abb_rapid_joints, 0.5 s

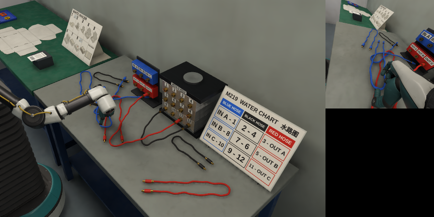R joints 26 56 70 89 -92 -51, 429 -501 918, -17 17 -97, 73 69 0, 25, tips 17 19 106, 16 75 107, 6 44 75, -10 40 66, -21 39 60. Torso joints 363. Base. Camera -226 -1591 2010, 55 54 -64, 71 -71 1
MoveAbsJ [25.9,56.0,70.2,88.5,-92.2,-50.6], vmax, fine, tool0;
g_MoveTo 25.1;
Set_thumb [16.7,19.1,106.3];
Set_index [16.5,74.8,107.3];
Set_middle [6.0,43.6,74.6];
Set_ring [-10.2,40.0,66.0];
Set_little [-21.1,38.8,59.6];
Set_torso [362.9];
Set_base [0.0,0.0,0.0];

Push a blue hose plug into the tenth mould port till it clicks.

MoveAbsJ [26.5,55.6,72.7,88.2,-92.1,-46.8], vmax, fine, tool0;
g_MoveTo 16.5;
Set_thumb [16.7,23.1,105.4];
Set_index [17.5,70.8,106.3];
Set_middle [6.0,43.6,73.6];
Set_ring [-10.2,40.0,65.0];
Set_little [-21.1,39.3,59.2];
Set_base [-0.1,-0.1,0.0];
